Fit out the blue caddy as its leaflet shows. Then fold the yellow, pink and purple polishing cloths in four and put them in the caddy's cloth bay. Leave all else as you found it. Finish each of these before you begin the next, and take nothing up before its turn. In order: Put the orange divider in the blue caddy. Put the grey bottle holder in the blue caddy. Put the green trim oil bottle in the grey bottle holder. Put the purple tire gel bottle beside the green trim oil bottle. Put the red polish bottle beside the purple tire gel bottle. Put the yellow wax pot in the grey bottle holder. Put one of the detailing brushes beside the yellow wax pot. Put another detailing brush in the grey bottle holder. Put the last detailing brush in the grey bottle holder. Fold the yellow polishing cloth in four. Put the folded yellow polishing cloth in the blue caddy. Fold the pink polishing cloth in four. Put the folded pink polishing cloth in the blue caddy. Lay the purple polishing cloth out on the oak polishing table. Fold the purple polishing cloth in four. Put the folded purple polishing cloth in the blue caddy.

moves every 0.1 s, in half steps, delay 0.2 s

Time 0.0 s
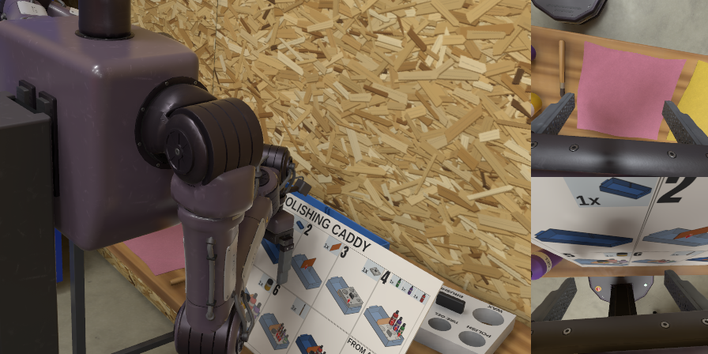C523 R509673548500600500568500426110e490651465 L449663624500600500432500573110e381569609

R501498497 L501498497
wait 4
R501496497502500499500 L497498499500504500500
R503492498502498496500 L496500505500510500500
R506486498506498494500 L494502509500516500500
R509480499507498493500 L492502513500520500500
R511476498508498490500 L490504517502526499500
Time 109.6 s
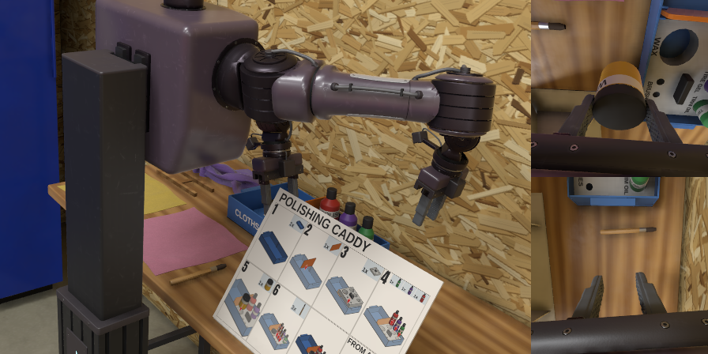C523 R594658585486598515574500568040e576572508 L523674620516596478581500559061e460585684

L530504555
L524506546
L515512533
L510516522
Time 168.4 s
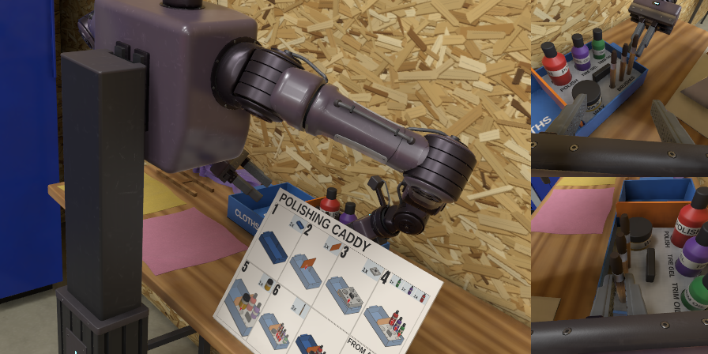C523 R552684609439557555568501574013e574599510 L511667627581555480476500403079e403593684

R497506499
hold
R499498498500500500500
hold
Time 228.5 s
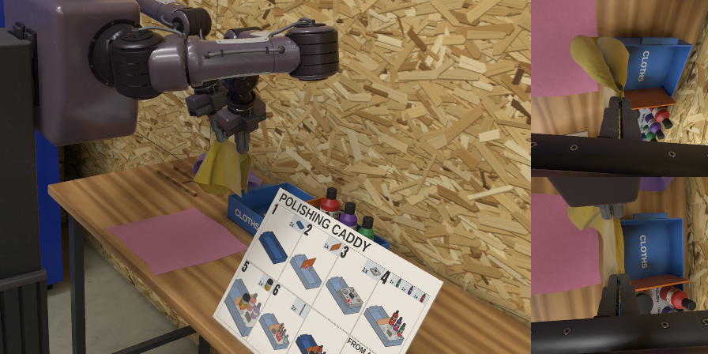C523 R496652649508594534577473558002e523569562 L483652666535594497577473557002e405571714

hold
hold
R499498498
R500498500
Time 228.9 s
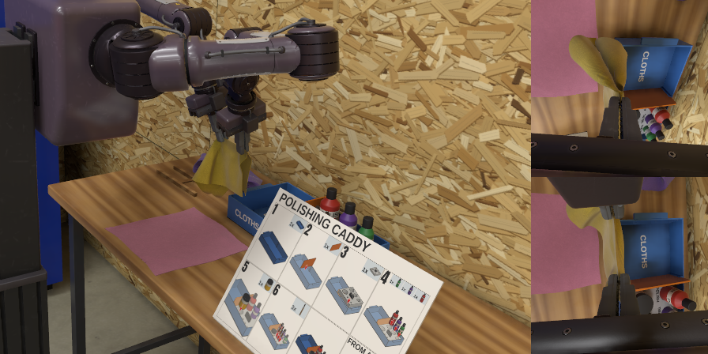C523 R496652649508594534577473558002e523569562 L483652666534594498577473557002e405571714

hold
hold
hold
hold
B500501505
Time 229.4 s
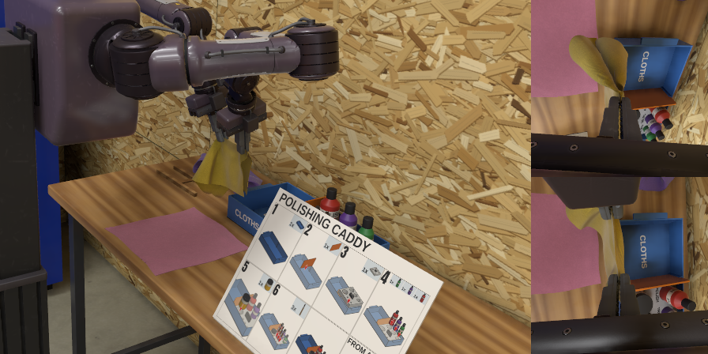C523 R496652649508594534577473558002e523569562 L483652666534594498577473557002e405571714

B501504517
B502508531
B502511543
B503514554
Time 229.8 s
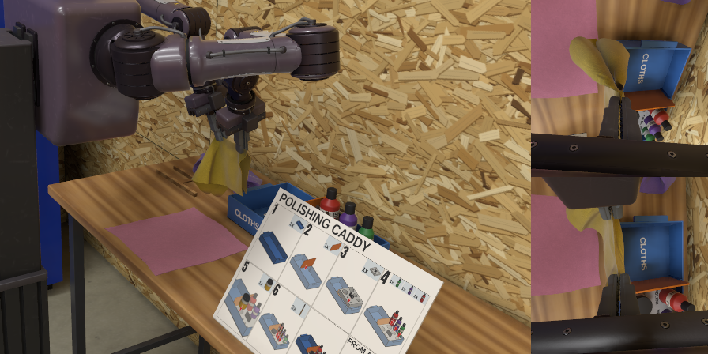C523 R494652652507594534575473560002e523569569 L481652669534594499575473560002e398571716

B503517563
B503518568
B503518571
L497498495502498499500 B503518572
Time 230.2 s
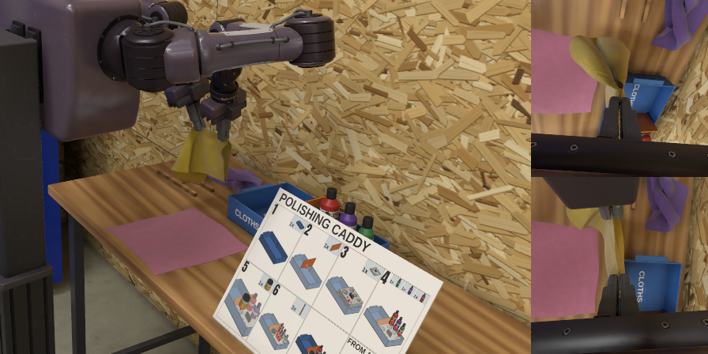C523 R478652674501594535563473573002e521569599 L462652688534594505564473572002e371571719

B503518570
B503517564
B503514557
B502512547
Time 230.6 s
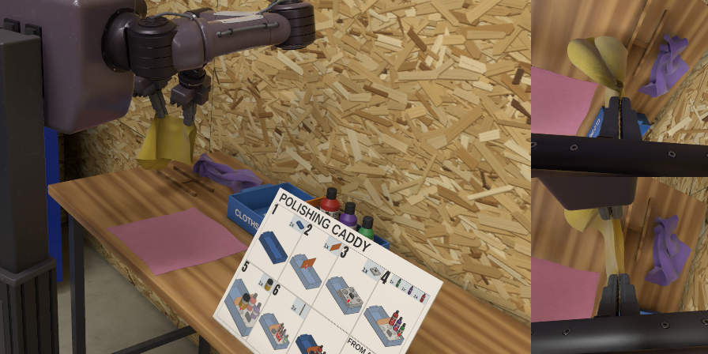C523 R456652694494594534548473583002e515569624 L437652704533594512548473583002e347571718

B501509535
B501506522
hold
hold
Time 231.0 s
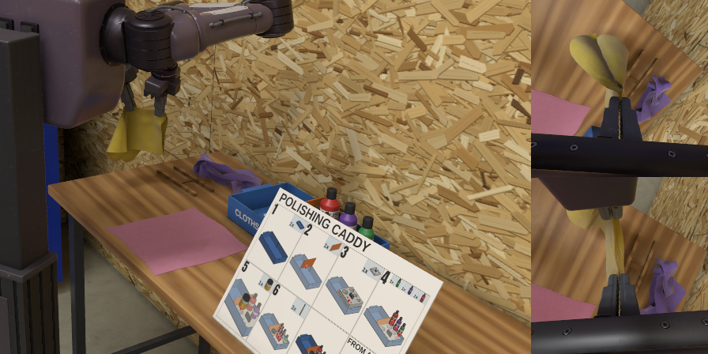C523 R435652706489594533534473590002e504569647 L415652714531594517534473590002e323571713

hold
hold
hold
L496498499
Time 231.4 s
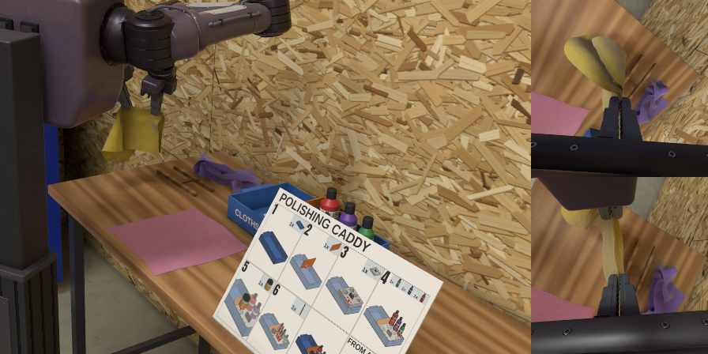C523 R435652706488594533534473590002e504569647 L416652714530594517534473590002e323571713

hold
hold
hold
hold
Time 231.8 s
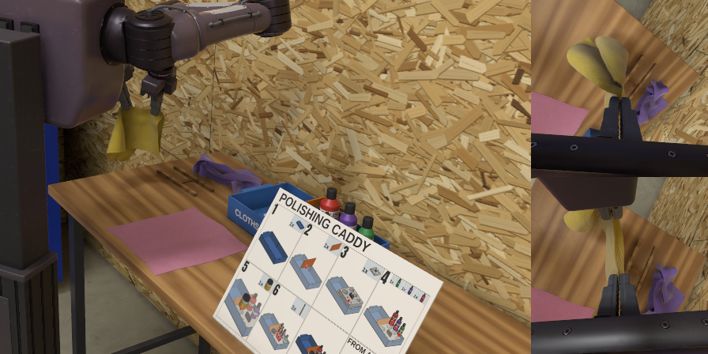C523 R435652707489594533534473590002e504569648 L415652714530594517534473590002e323571713

hold
hold
hold
hold
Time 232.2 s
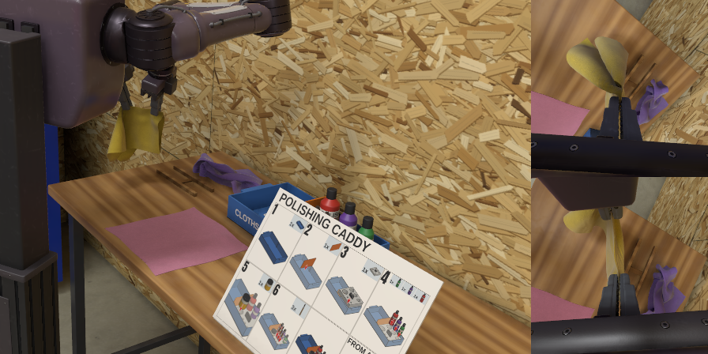C523 R435652707489594533534473590002e504569648 L415652714530594517534473590002e323571713

hold
hold
hold
hold
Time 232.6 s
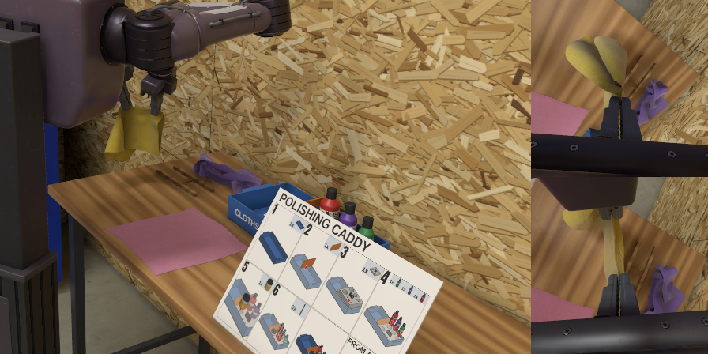C523 R435652707489594533534473590002e504569648 L415652714530594517534473590002e323571713

hold
hold
hold
hold
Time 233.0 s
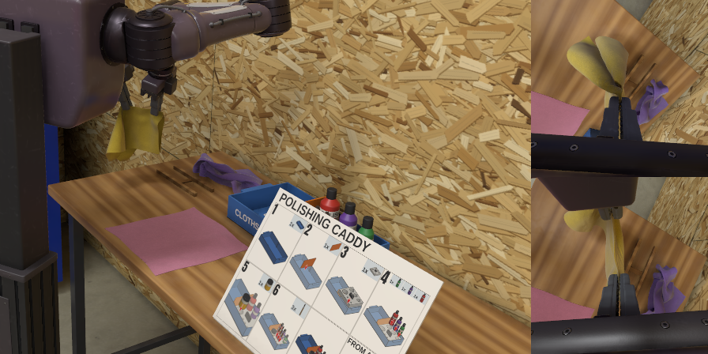C523 R435652707489594533534473590002e504569648 L415652714530594517534473590002e323571713

hold
hold
hold
hold
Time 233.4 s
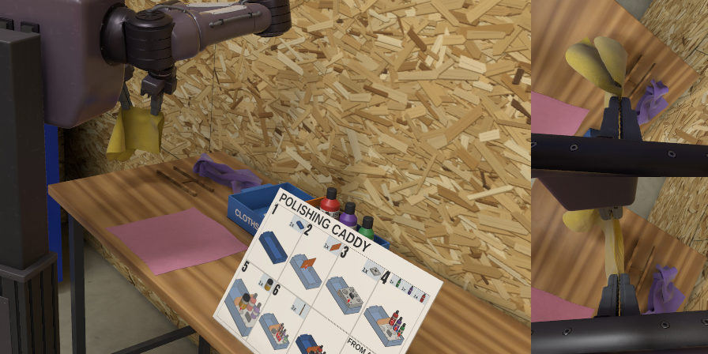C523 R435652707489594533534473590002e504569648 L415652714530594517534473590002e323571713

hold
hold
L500498498500500500520
hold
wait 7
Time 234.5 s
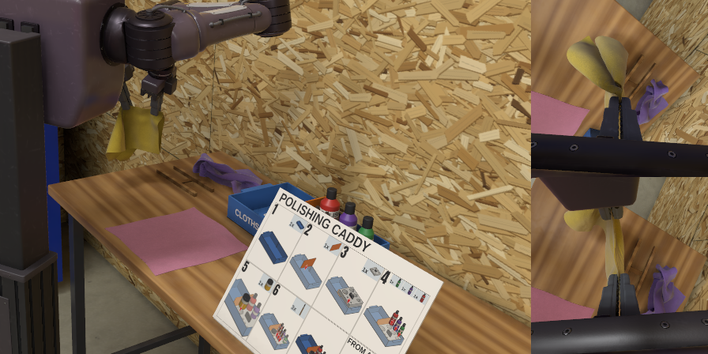C523 R435652707489594533534473590002e504569648 L415652714530594517534473590002e323571713

hold
hold
L496496499
R500496498 L492492499498502498500
